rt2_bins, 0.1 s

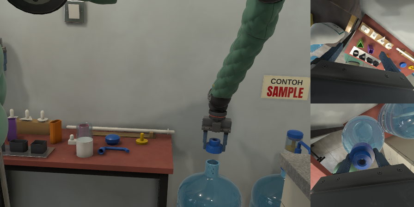R 391 -869 792, 0 0 -100, -50 -87 0, 64. L 740 -14 1058, 0 0 -100, 0 -100 0, 110. Camera -591 -287 1238, 92 -30 -24, -30 -95 5

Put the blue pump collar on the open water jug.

0 124 130 122 128 128 128 116 128 128 128 128 128 128 0
